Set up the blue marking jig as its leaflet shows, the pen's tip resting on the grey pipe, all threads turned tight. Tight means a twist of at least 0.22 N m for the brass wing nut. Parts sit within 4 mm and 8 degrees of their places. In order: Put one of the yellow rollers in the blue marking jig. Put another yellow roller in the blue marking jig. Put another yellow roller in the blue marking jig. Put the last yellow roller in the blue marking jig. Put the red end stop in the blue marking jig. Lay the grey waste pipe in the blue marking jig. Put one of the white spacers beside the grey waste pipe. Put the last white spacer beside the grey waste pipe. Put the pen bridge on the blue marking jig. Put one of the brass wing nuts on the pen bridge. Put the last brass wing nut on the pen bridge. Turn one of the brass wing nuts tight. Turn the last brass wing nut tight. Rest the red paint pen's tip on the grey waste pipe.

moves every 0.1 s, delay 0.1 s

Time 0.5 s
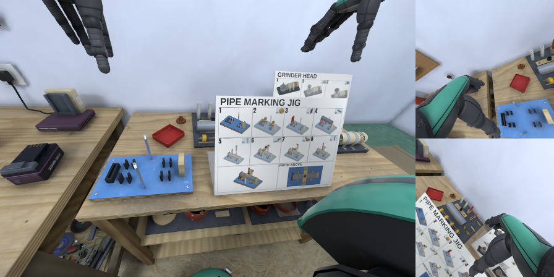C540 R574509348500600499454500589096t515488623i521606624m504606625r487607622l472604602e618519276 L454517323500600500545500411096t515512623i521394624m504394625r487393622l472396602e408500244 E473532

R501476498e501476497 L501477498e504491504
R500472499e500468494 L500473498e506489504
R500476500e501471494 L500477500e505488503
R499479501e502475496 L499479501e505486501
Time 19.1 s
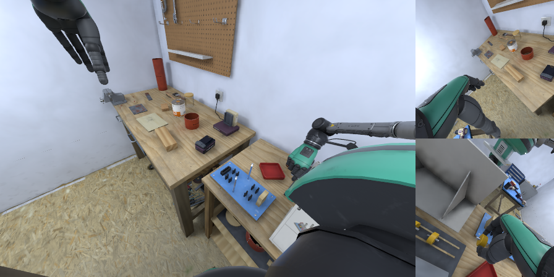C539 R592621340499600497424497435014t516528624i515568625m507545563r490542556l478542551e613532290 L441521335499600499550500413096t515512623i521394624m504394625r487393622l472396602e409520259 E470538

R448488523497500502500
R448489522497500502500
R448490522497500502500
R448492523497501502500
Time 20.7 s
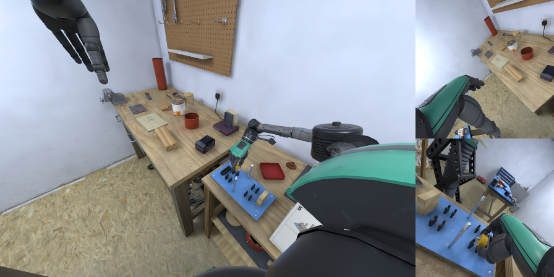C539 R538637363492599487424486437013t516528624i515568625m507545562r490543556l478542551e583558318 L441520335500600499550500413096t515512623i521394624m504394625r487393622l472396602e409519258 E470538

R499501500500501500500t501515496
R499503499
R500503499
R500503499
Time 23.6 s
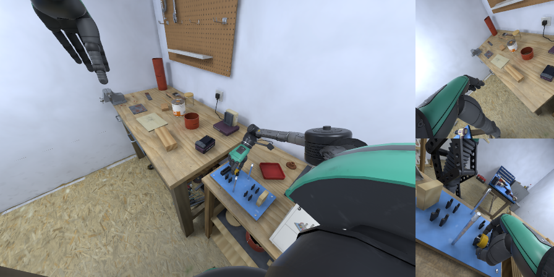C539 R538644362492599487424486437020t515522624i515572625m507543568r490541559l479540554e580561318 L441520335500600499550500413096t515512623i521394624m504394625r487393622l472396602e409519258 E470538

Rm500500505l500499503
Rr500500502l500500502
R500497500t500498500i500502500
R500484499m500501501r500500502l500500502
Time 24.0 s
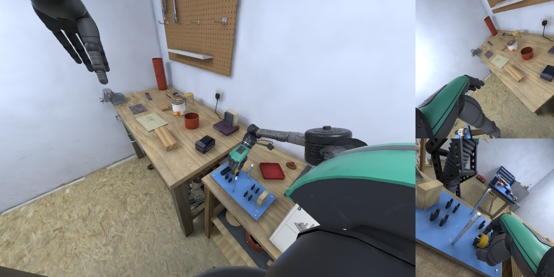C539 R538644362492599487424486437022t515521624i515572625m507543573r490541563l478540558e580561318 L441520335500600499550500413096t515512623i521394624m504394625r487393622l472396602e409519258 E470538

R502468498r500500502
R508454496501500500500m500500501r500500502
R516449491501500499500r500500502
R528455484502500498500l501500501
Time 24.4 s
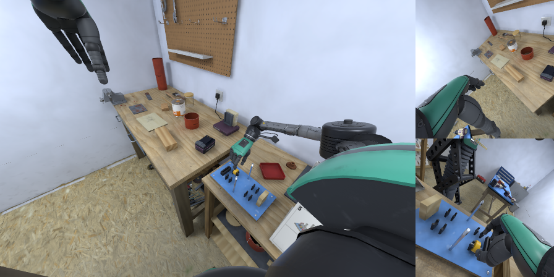C539 R540630361493599488423487437024t515520624i515574625m507544574r490540565l478539559e587555316 L441520335500600499550500413096t515512623i521394624m504394625r487393622l472396602e409519258 E470538

R538467478503500496500
R546483475504500496500
R550496473504500496500
R552505471504500496500
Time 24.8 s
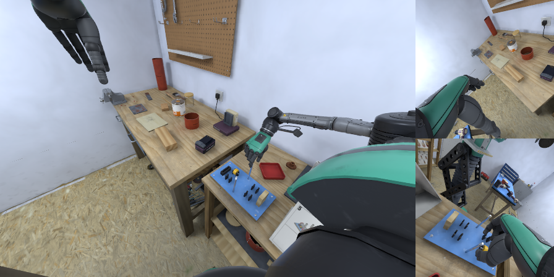C539 R559619351499600494423495437024t515520624i515574625m507543574r490541566l479539560e606541302 L441520335500600499550500413096t515512623i521394624m504394625r487393622l472396602e409519258 E470538

R551508471504499495500
R551509472504499495500
R551509472504500495500
R551509472505500495500e512480472
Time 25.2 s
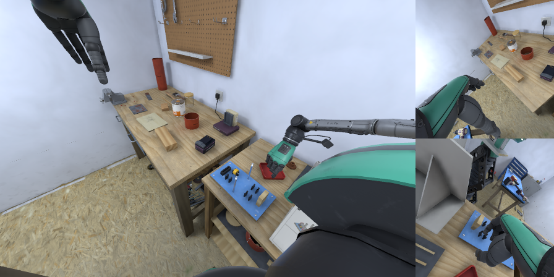C539 R578622341505600500423504436024t515520624i515574625m507543574r490541566l479539560e612533292 L441520335500600499550500413096t515512623i521394624m504394625r487393622l472396602e409519258 E470538

R551509472505500496500e510482472
R550511472505500496500e507484476
R550514472504500495500e505487479
R548519474504499495500
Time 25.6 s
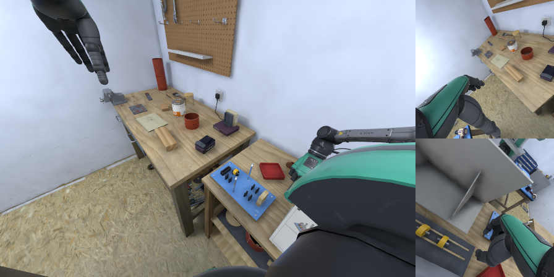C539 R602627328512599508424514437024t515520624i515574625m507543574r490541566l479539560e616524279 L441521335500600499550500413096t515512623i521394624m504394625r487393622l472396602e409520259 E470538

R543525477504499496500
R530531483503500497500
R515530491
R505519497
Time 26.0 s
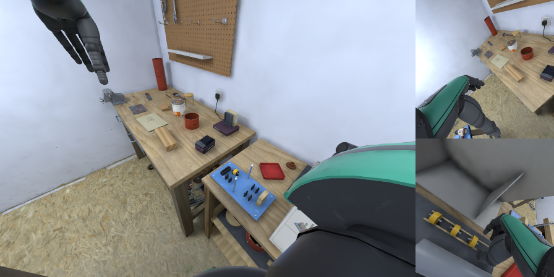C539 R615638321515598512425520437024t515520624i515574625m507543574r490541566l479539560e617524278 L441521335500600499550500413096t515512623i521394624m504394625r487393622l472396602e409520259 E470538

hold
hold
hold
R500508499
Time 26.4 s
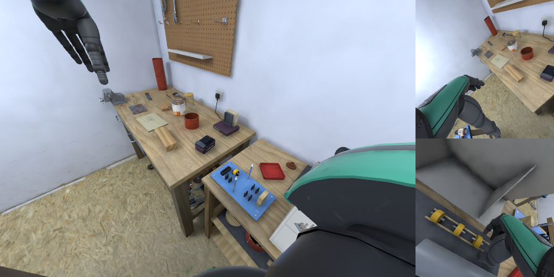C539 R616641321516598512425520437024t515520624i515574625m507543574r490541566l479539560e617526280 L441521335500600499550500413096t515512623i521394624m504394625r487393622l472396602e409520258 E470538

R500516500
R500519500500499500500
R500515500
R500509499
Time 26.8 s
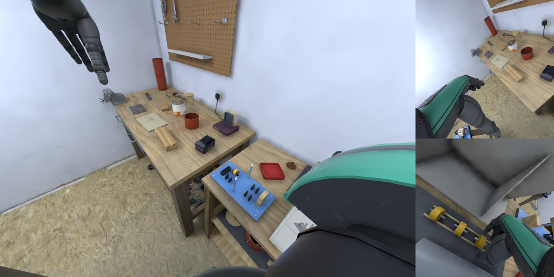C539 R616648321516598512425520437024t515520624i515574625m507543574r490541566l479539560e616530284 L441521335500600499550500413096t515512623i521394624m504394625r487393622l472396602e409520258 E470538

hold
hold
Rt500502500i500497500
Rt500504500i500495500
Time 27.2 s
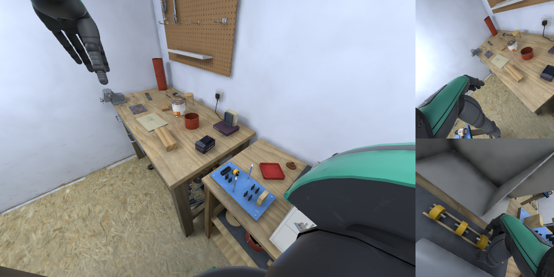C539 R616648321516598513425520437023t515520624i515574625m507543574r490541566l479539560e616530284 L441521335500600499550500413096t515512623i521394624m504394625r487393622l472396602e409520259 E470538

Rt500504500i500495500
Rt500504500i500495500
Rt500503500i500495500
Rt500503500i500495500
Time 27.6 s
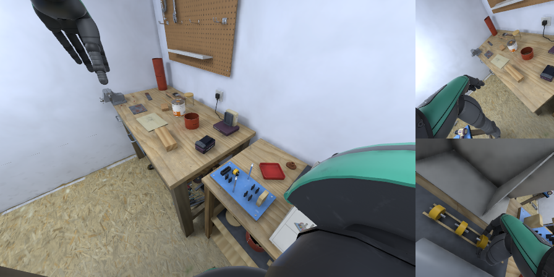C539 R616648321516598513425520437016t515524624i515568626m507543574r490541566l479539560e615530284 L441521335500600499550500413096t515512623i521394624m504394625r487393622l472396602e409520258 E470538

Rt500501500i500497499
Rt500508498i501491497m500500498r500500498l500500498
Rt501515496i502486495m500500497r500500497
Rt501517496i502485496m500500497l501500497
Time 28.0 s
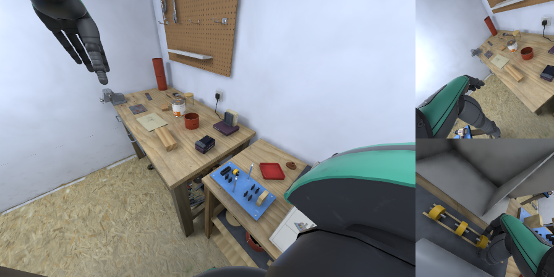C539 R616648321516598513425520437015t515525624i515565625m507544572r490541564l479540558e615530284 L441521335500600499550500413096t515512623i521394624m504394625r487393622l472396602e409520258 E470538

Rt501517496i502485496m500500497r500500497
Rm500500497r500500497l501500498
Rt502516496m500500497r500500497l500500498
Rm500500497r500500497l500500498
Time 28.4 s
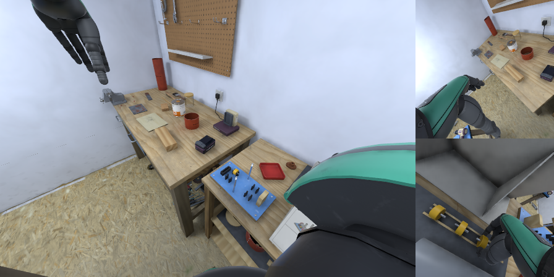C539 R616648321516598513425520437014t515526624i515566625m507544569r490540561l479540556e615530284 L441521335500600499550500413096t515512623i521394624m504394625r487393622l472396602e409520258 E470538

hold
R499498500m500500497r500501497l500501498
R498487501
R493476502m500500497l500501498
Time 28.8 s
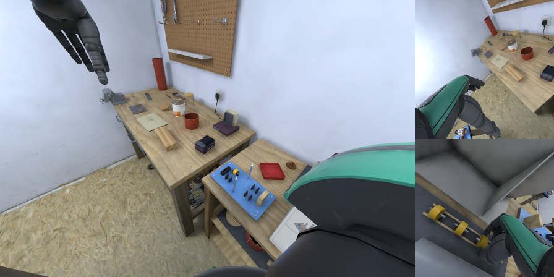C539 R615646321516598513425520437014t515526624i515566625m507544565r490541558l479540553e616529283 L441521335500600499550500413096t515512623i521394624m504394625r487393622l472396602e409520258 E470538

R479471507499500500500m500501498r499501498l500501498
R464473512
R455476517499500500500e500498499
R452480518498500500500m500501499r500502499
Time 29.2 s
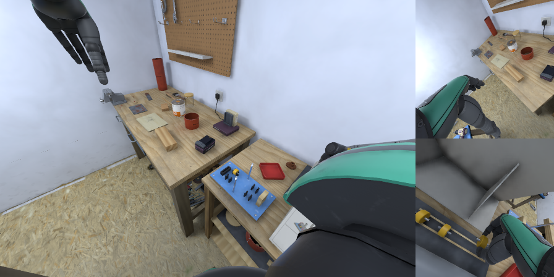C539 R603635325516598512425520436015t515526624i515566625m507545563r490542556l478541551e616525280 L441520335500600499550500413096t515512623i521394624m504394625r487393622l472396602e409520259 E470538

R450483519
R450485518498501501500
R450486518
R450486518499500501500
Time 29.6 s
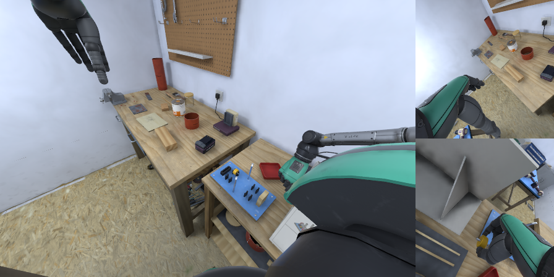C539 R582629333515598509425518437015t515526624i515566625m507545562r490543556l478541551e615528285 L441520335499600499550500413096t515512623i521394624m504394625r487393622l472396602e409519258 E470538

R450485518
R450485519499500501500
R450486519498500501500
R450486518
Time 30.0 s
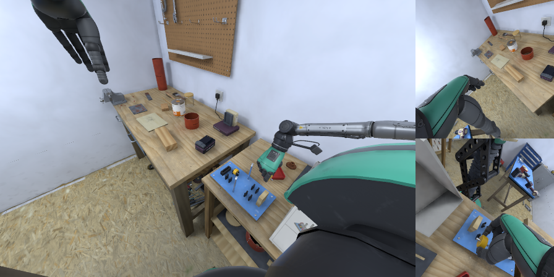C539 R561623340515599507425516436015t515526624i515566625m507545562r490543556l478541551e611534294 L441520335499600499550500413096t515512623i521394624m504394625r487393622l472396602e409519258 E470538

R450487518499500500500
R450490518499500500500
R449498519499500501500
R451508518499500501500e470521530
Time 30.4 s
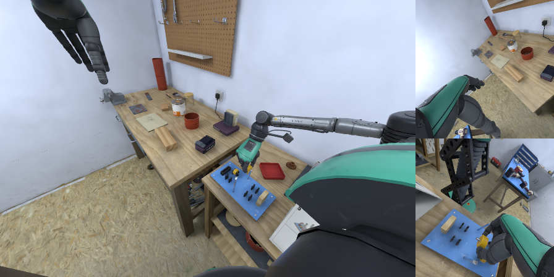C539 R540619348514599505425514435015t515526624i515566625m507545562r490543556l478541551e602544306 L441520335499600499550500413096t515512623i521394624m504394625r487393622l472396602e409519258 E470538

R460524514
R471536511500500500500
R484540505
R494533502t501516496
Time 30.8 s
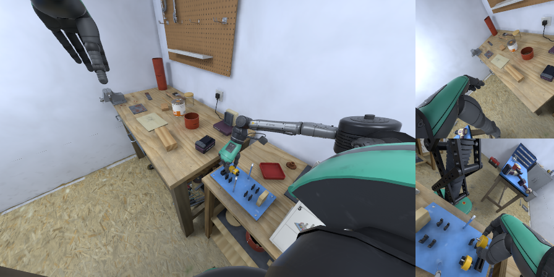C539 R527631353515599504425513435015t515526624i515566625m507545562r490543556l478541551e591552314 L441520335500600499550500413096t515512623i521394624m504394625r487393622l472396602e409519258 E470538

R500519499
R502507499
hold
hold
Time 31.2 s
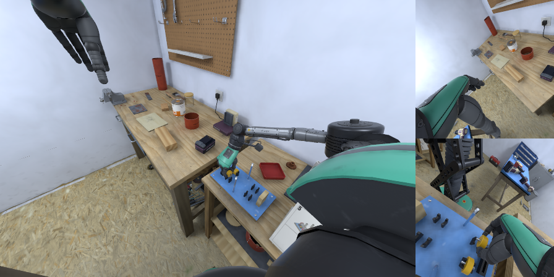C539 R527637353514599504425514435015t515526624i515566625m507545562r490543556l478541551e589554315 L441520335500600499550500413096t515512623i521394624m504394625r487393622l472396602e409519258 E470538

R500501499
R500503499
R500504499
R500503500
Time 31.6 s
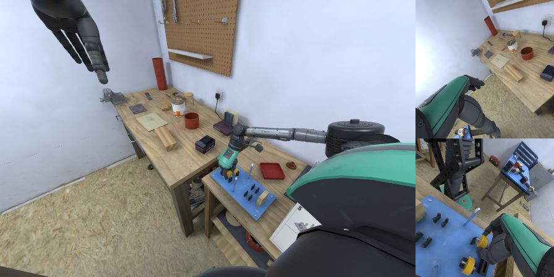C539 R527638353514599504425514435015t515526624i515566625m507545562r490543556l478541551e589554315 L441520335500600499550500413096t515512623i521394624m504394625r487393622l472396602e409519258 E470538

R500504500
R500505500
R500504499
hold
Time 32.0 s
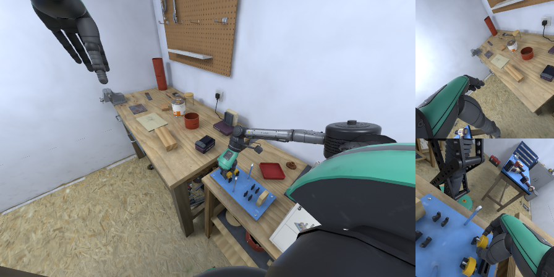C539 R527639353514599504425513435015t515526624i515566625m507545562r490543556l478541551e589555315 L441520335500600499550500413096t515512623i521394624m504394625r487393622l472396602e409519258 E470538

R500500500
hold
R500500500
R500505500
R500511500
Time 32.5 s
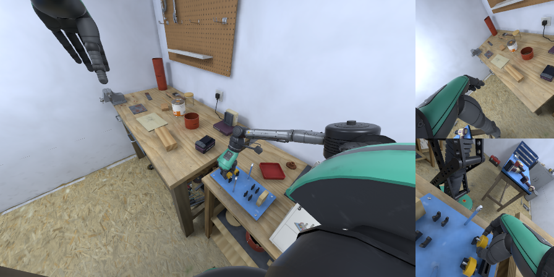C539 R527640353514599504425514435015t515526624i515566625m507545562r490543556l478541551e588555315 L441520335500600499550500413096t515512623i521394624m504394625r487393622l472396602e409519258 E470538

R500511500
R500507500t500513497i502489497
R500503500t500504499i501496499
R500501499t500499500i500501500
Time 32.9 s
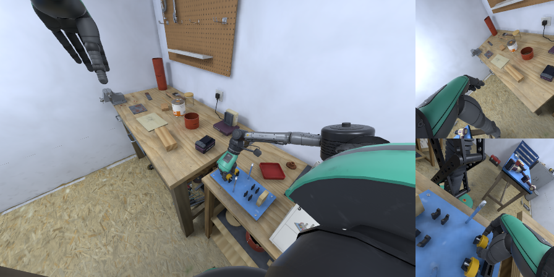C539 R527644353514599504425513435015t515525624i515566625m507545562r490543556l478541551e587557315 L441520335500600499550500413096t515512623i521394624m504394625r487393622l472396602e409519258 E470538

Ri500501500
R501501500499500500500t501498500i500502500
Rt501498500i500502500
R500500500t500497500i500503500
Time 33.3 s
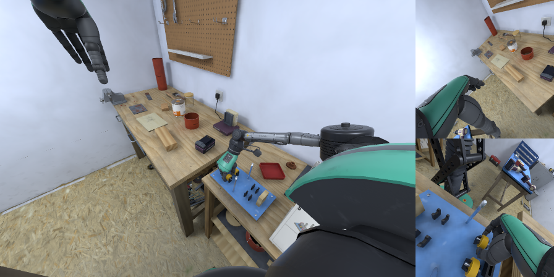C539 R527644353514599503425513435019t515523624i515569625m507545562r490543556l478541551e587557315 L441520335500600499550500413096t515512623i521394624m504394625r487393622l472396602e409519258 E470538

Rt500499500m500500501r500499501l500500501
Ri500502500m500499505r500498504l500500503
Rm500498507r500499503l500499503
Ri500501500m499498507r500498506l501498505
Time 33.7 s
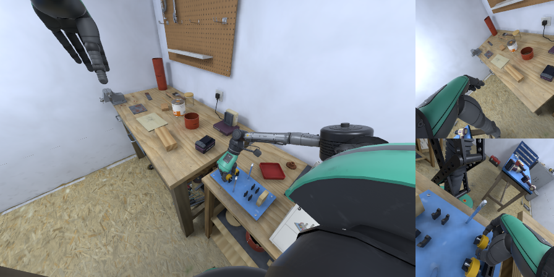C539 R527644353514599503425513435021t515522624i515571625m507544567r490542559l478541554e587557315 L441520335500600499550500413096t515512623i521394624m504394625r487393622l472396602e409519258 E470538

Rm499500506r500499504l500499503
Rm500500505r500500504l500500503
R500497500t500498500i500502500m500500502r500500502l500500502
R500484500i500502500m500500502r500500502
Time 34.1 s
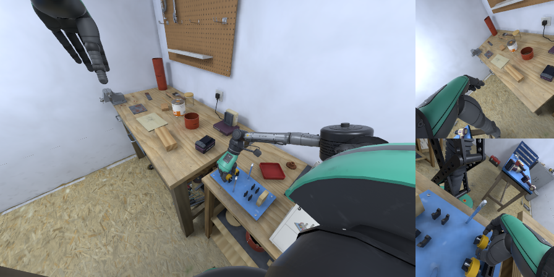C539 R527644353514599503425513435021t515521624i515573625m506543573r490541564l478540558e587557315 L441520335500600499550500413096t515512623i521394624m504394625r487393622l472396602e409519258 E470538

R500468499r500500502
R502453499r500500502l501500501
R506447497t500499500
R519452492499500501500
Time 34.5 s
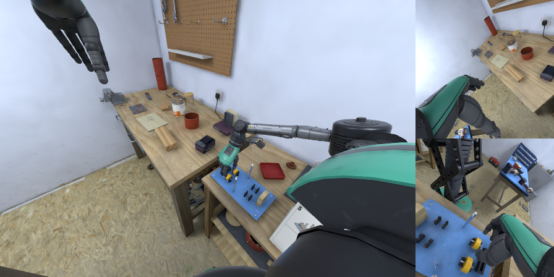C539 R528627352514599504425513435024t515520624i515574625m506543574r490541566l479540559e593550313 L441520335500600499550500413096t515512623i521394624m504394625r487393622l472396602e409519258 E470538

R533464485l500499501
R545483480499500502500
R551499478499500502500
R554508477498501502500
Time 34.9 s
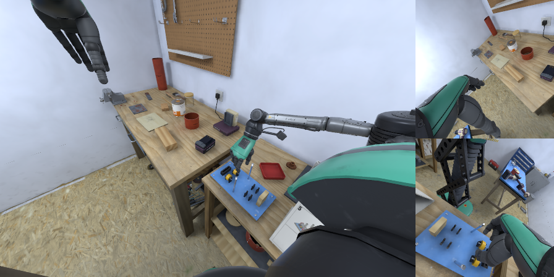C539 R544618345511599504425511435024t515519624i515574625m506543574r490541566l478539560e605541302 L441520335500600499550500413096t515512623i521394624m504394625r487393622l472396602e409519258 E470538

R554509476
R553510476499500502500
R552510477499500502500
R553510477499500502500
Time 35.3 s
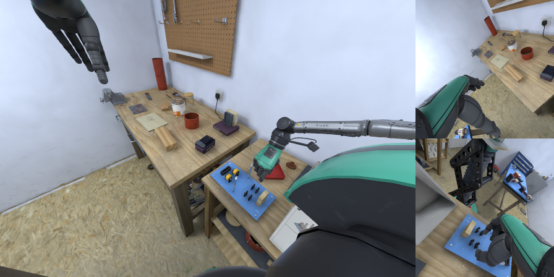C539 R564621336509600502424508436024t515519624i515574625m506543574r490541566l478539560e612533293 L441520335500600499550500413096t515512623i521394624m504394625r487393622l472396602e409519258 E470538

R553509477499500502500
R553509476499500502500e507489480
R553510477499500502500
R552510477499500502500
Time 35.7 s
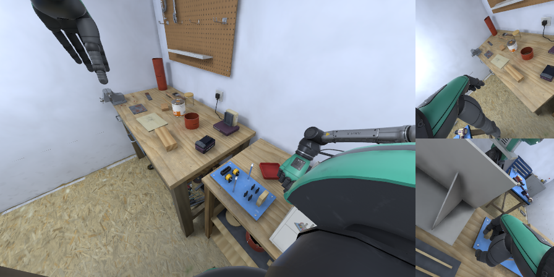C539 R588626326505600501424504436024t515519624i515574625m506543574r490541566l478539560e616525281 L441521335500600499550500413096t515512623i521394624m504394625r487393622l472396602e409520258 E470538

R553510476499500501500
R553509477499500501500
R553510477499500502500
R552513477
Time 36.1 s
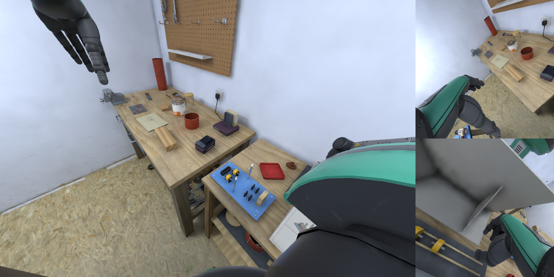C539 R608630317502600500423502436024t515519624i515574625m506543574r490541566l478539560e617523278 L441521335500600499550500413096t515512623i521394624m504394625r487393622l472396602e409520258 E470538

R548517478500500501500
R535522485500500501500
R520524492
R508517497
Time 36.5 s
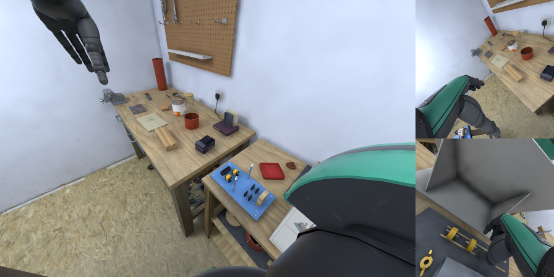C539 R626639309500600500423500436024t515519624i515574625m506543574r490541566l478539560e616529282 L441521335500600499550500413096t515512623i521394624m504394625r487393622l472396602e409520259 E470538

hold
hold
hold
R500508499
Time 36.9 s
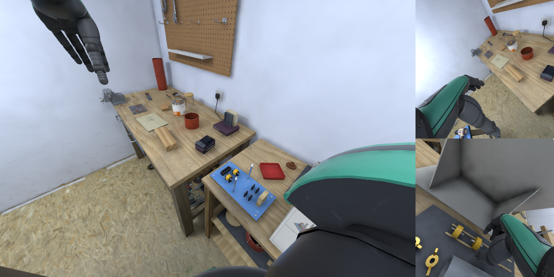C539 R626641309500600500423500436024t515519624i515574625m506543574r490541566l478539560e616530283 L441521335500600499550500413096t515512623i521394624m504394625r487393622l472396602e409520258 E470538

R500516500
R499518501499499500500
R500515501
R500509500
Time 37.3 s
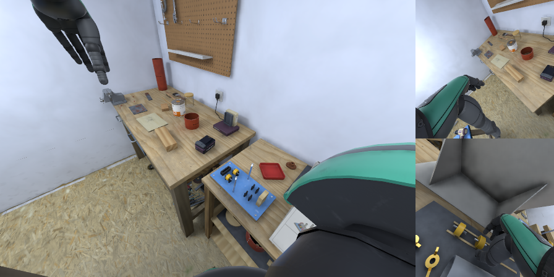C539 R626647309500600499424499435024t515519624i515574625m506543574r490541566l478539560e614534287 L441521335500600499550500413096t515512623i521394624m504394625r487393622l472396602e409520258 E470538

hold
hold
Rt500503500i500498500
Rt500505500i500495500
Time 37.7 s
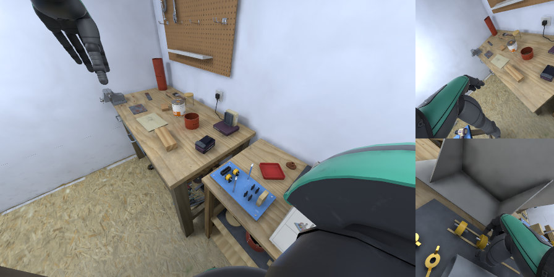C539 R626648309500600499424500435024t515520624i515574625m506543574r490541566l478539560e614535288 L441521335500600499550500413096t515512623i521394624m504394625r487393622l472396602e409520259 E470538

hold
Rt500504500i500495500
Rt500503500i500495500
Rt500503500i500495500
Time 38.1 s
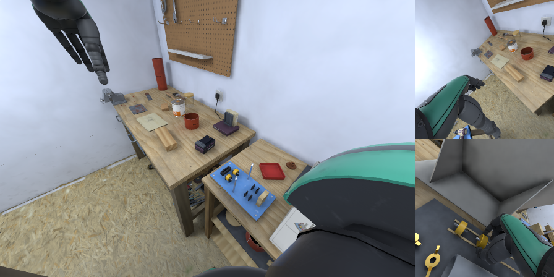C539 R626648309500600499424500435016t515525624i515569625m506543574r490541566l478539560e614535288 L441521335500600499550500413096t515512623i521394624m504394625r487393622l472396602e409520258 E470538

Rt500501500i500498500
Rt500508498i501492498m500500498r500500498l500501498
Rt501515496i502486496m500500497r500500497l501500497
Rt501517495i502484495m500500497l501501497
Rt501517496i502483495m500500497r500500497l501501497
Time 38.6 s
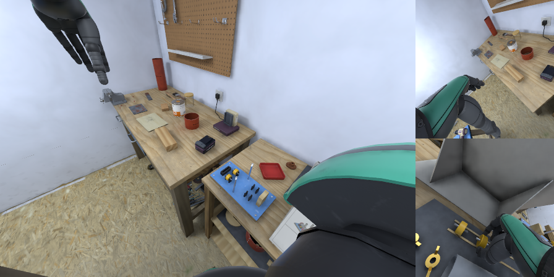C539 R626648309500600499424500435014t515526624i516567625m506543572r490541564l479539558e614535288 L441521335500600499550500413096t515512623i521394624m504394625r487393622l472396602e409520258 E470538

Rm500500497r500500497
Rm500500497l500500498
Rm500500497r500500497l500500498
hold
